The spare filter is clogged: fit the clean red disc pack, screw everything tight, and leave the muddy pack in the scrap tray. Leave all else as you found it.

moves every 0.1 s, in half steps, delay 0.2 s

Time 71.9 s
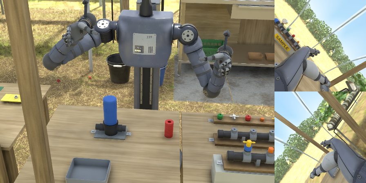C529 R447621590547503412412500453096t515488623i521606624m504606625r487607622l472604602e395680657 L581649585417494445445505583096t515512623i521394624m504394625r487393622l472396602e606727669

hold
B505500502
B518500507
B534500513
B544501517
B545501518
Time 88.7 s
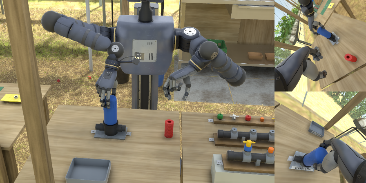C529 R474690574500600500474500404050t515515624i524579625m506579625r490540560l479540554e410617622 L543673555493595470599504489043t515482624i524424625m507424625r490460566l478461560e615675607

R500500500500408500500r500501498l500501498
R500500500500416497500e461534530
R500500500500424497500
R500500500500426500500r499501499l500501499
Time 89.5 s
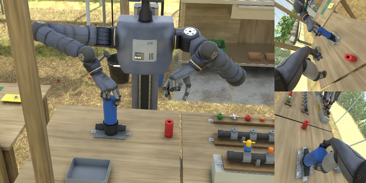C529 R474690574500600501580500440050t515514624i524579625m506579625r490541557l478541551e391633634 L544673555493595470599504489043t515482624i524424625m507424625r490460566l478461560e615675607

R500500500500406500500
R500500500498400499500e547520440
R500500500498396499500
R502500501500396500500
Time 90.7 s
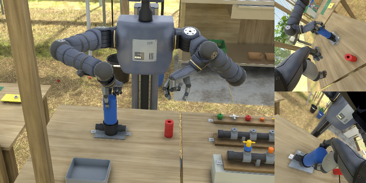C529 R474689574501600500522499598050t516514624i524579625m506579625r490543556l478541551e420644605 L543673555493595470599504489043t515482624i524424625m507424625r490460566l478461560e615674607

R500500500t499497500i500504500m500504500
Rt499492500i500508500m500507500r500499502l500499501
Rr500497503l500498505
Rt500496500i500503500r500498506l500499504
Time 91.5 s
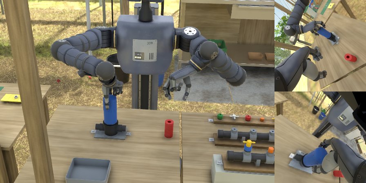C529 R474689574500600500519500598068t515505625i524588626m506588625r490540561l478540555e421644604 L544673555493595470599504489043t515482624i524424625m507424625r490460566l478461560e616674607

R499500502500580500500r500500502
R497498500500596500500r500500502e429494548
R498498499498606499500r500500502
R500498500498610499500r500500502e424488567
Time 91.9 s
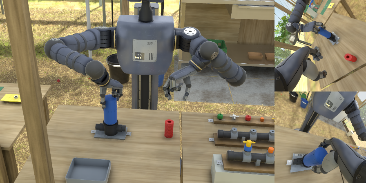C529 R475690574499600500556500583068t515505625i524588626m506588625r490540563l479539559e413644609 L544673555493595470599504489043t515482624i524424625m507424625r490460566l478461560e615675607

R500500503498610499500
R499498502498610499500e443476570
R500498500498602499500
R502498501500590497500e474458549
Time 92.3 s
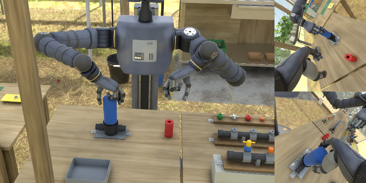C529 R474690574499600500600501507067t515506625i524588626m506588625r490540566l479539560e397642623 L544673555493595470599504489043t515482624i524424625m507424625r490460566l478461560e615675606

R502500501500580497500
R500500500500576500500
R502500501500574500500
R502498501500574500500
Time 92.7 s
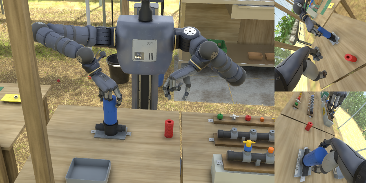C529 R474689574500600500583500444067t515506625i524588626m506588625r490540566l479539560e391633634 L544673555493595470599504489043t515482624i524424625m507424625r490460566l478461560e615674607

R500500500500578500500e514494486
R501500498500584500500
R500500497500590500500
R501498498500600500500
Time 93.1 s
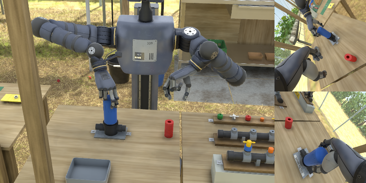C529 R474689574500600500547500412067t515506625i524588626m506588625r490540566l479539560e393628634 L544673555493595470599504489043t515482624i524424625m507424625r490460566l478461560e615675607

R503498500500608500500
R501500498500610500500e595462437
R500502500502610501500
R500500500502610501500
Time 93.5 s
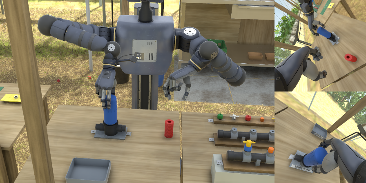C529 R474689574501600500466500406067t515506625i524588626m506588625r490540566l479539560e405622623 L544673555493595470599504489043t515482624i524424625m507424625r490460566l478461560e615675606

R502500501502606501500e586492456
R500500503502592501500e577478474
R500500503502572501500t500505500i500495500m500494500e560478486
R500498500502548501500t500511500i500489500m500488500
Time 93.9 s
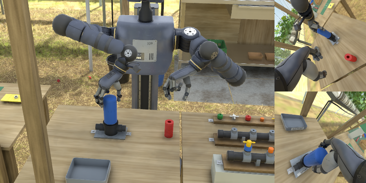C529 R474689573501600499413500450067t515506625i524588626m506588625r490540566l479539560e424618612 L544673555493595470599504489043t515482624i524424625m507424625r490460566l478461560e615675606

R500500500501524498500t500511500i500489500m500488500e523488500
R497502500500506500500t500511500i500488500m500488500
R502500501500488500500t500501500i499499500m500499500e505482509
R502500501500464500500t501516498i499494499m500494498r500500498l500500498
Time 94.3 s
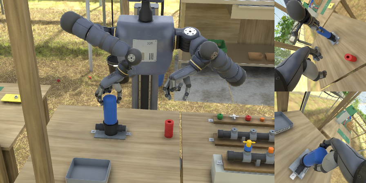C529 R474689573500600500401500487053t515512625i524580626m506580626r490540566l479539560e433614611 L544673555493595470599504489043t515482624i524424625m507424625r490460566l478461560e615675607

R502502501501440498500t502529494i498488498m500488496r500500497
R500500500501418498500t502535491i498483497m500484495l501500497
R500500500500402500500r500500497
R500500500500396500500t502535490i498480496m500481494r500500497l501501497
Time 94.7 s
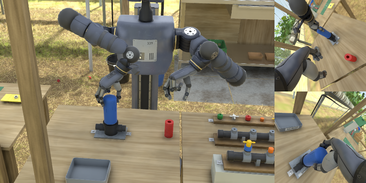C529 R474689574500600500410500456051t516514625i524580626m506579625r490540564l479539558e430612613 L544673555493595470599504489043t515482624i524424625m507424625r490460566l478461560e615675607

R500500500500396500500m500481495
R500500500500398500500t501534491r500500497l500500498e405534553
R500500500500398500500t501535491l500500498
R500500500500402500500r500501497l500500498e420542554
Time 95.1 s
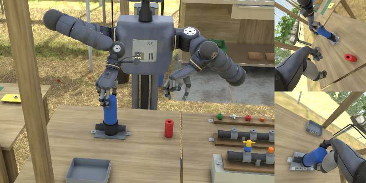C529 R474689574500600500466500406050t516514624i524579625m505579625r490540561l479540555e412615621 L544673555493595470599504489043t515482624i524424625m507424625r490460566l478461560e615675607

R499500502501406498500
R500500500501414498500l500501498
R500500500500422500500r499501498
R500500500500426500500
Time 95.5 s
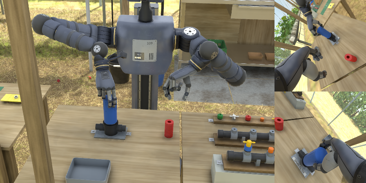C529 R474689574500600500537500407050t516514624i524579625m505579625r491541558l479540553e396624632 L544673555493595470599504489043t515482624i524424625m507424625r490460566l478461560e615675607

R500500500500424500500e484554495
R500500500500422500500r500502499l500501499e486578482
R500500500500416500500e500586467
R500500500500406500500e517574455
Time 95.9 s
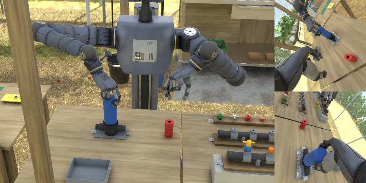C529 R474689574500600500576500436050t516514624i524579625m505578625r490542556l478541551e391633634 L544673555493595470599504489043t515482624i524424625m507424625r490460566l478461560e615675607

R500500500500398500500
R500500500500396500500
R500500500500396500500
R500500500500396500500e568506436
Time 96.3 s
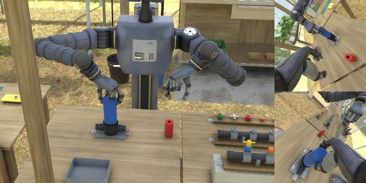C529 R474689574500600500600500508050t516514624i524579625m505578625r490543556l478542551e394648625 L544673555493595470599504489043t515482624i524424625m507424625r490460566l478461560e615675607

R500500500500396500500e575486440
R500500500499396502500t500535491
R500498500499404502500e570494456
R500500500500420500500e559478467
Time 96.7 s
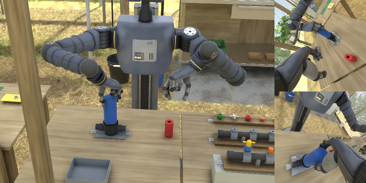C529 R474689574501600500566499575050t516514624i524579625m505578625r490543556l478542551e408649612 L544673555493595470599504489043t515482624i524424625m507424625r490460566l478461560e615675607

R499500502499444502500e540468481
R499496502499470502500
R500494500499486502500e512478497
R500494500
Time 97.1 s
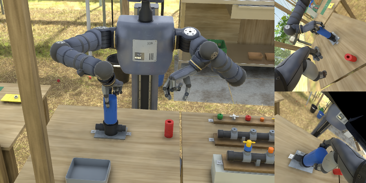C529 R474689574500600500519500598050t514514624i524579625m505579625r490543556l478542551e420646605 L544673555493595470599504489043t515482624i524424625m507424625r490460566l478461560e615675606

R500494500500500500500
hold
hold
hold
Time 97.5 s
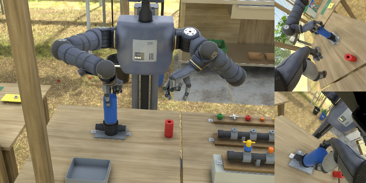C529 R474688574500600500516500599050t514514624i524579625m505579625r490543556l478542551e421643604 L544673555493595470599504489043t515482624i524424625m507424625r490460566l478461560e615675607

R500482500500504500500e500484503
R500462500500508500500
R500440503500518500500t503535491
R500426503500528500500
R500416500500532500500e493458515
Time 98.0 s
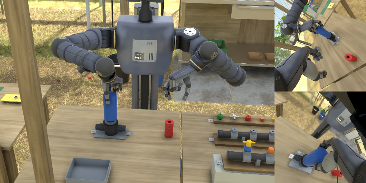C529 R474685573500600500518500598050t514514624i524579625m505579625r490543556l478542551e421640605 L544673555493595470599504489043t515482624i524424625m507424625r490460566l478461560e615675607

R497414500500534500500
R489428501500536500500
R478446503500536500500
R452464503500536500500
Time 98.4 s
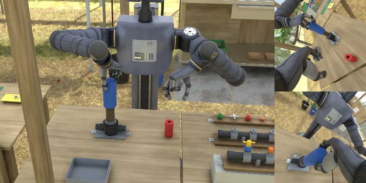C529 R474669574500600500537500593050t514514624i524579625m505579625r490543556l478542551e420632608 L544673555493595470599504489043t515482624i524424625m507424625r490460566l478461560e615675607

R425478505500534500500e441494543
R408490507500534500500e433500549
R405500507500534500500e434508552
R411512506500536500500e439514551
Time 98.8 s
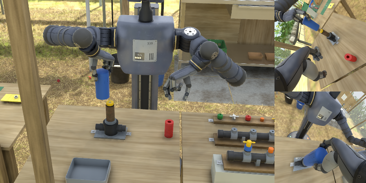C529 R464658574500600500564500577050t514514624i524579625m505579625r490543556l478542551e410630615 L544673555493595470599504489043t515482624i524424625m507424625r490460566l478461560e615675607

R422522505500536500500e445520551
R436534503500536500500e450524547
R449546503502536501500
R461562505502536501500
